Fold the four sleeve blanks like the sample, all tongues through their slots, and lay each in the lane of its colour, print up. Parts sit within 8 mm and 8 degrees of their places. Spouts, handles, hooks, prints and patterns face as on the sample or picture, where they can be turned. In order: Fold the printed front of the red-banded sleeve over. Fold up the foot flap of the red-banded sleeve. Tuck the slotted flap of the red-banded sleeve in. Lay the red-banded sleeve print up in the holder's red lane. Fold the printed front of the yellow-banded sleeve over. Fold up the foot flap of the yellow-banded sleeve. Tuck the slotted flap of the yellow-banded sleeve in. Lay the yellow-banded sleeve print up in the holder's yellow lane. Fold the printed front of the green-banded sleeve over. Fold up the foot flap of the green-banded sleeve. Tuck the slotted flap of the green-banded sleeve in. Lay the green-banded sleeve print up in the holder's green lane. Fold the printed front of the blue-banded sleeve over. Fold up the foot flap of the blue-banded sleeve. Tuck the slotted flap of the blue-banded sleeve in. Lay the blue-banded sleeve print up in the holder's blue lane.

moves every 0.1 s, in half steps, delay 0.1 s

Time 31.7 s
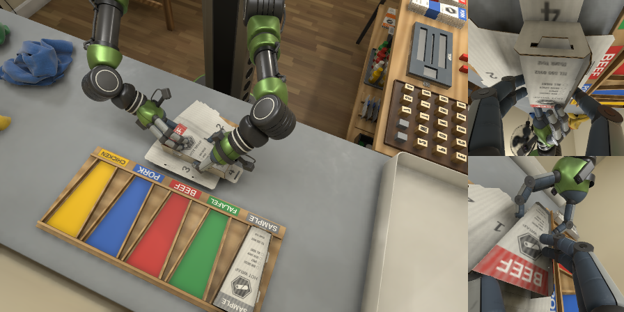C564 R480650327576527440478425438036t500446646i512499640m488500641e437580425 L495654323453583530446500416062t500543646i512464646m488464646e529605408

R499498505 Li500518497
hold
R500500504
hold
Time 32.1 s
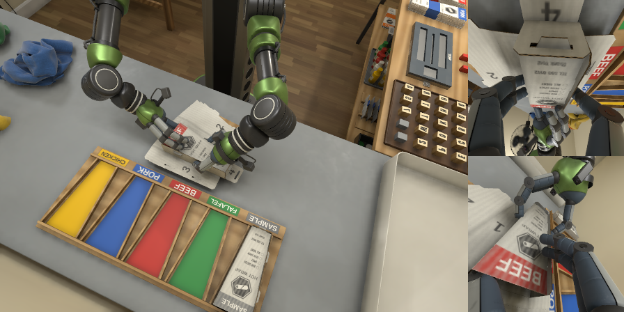C564 R480649327575527440478425438039t500443646i512499640m488500641e437581426 L495654323453583530446500416060t500543645i512465646m488465646e529605408

R500500504
R497496506 L499494503
R492490510 L499490503
R478484518 L499484503
R461478528 L499476503
R442470536 L499470503
